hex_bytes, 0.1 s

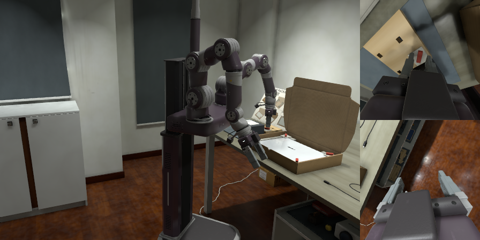R 340 502 1143, 48 83 -31, -53 -1 -85, 93. L 620 591 1965, 1 100 0, -37 0 -93, 32. Base. Camera 662, 0 27 96, 100 -1 0

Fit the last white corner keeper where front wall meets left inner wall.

8008008008008008000247FF801852800800800A88800800800
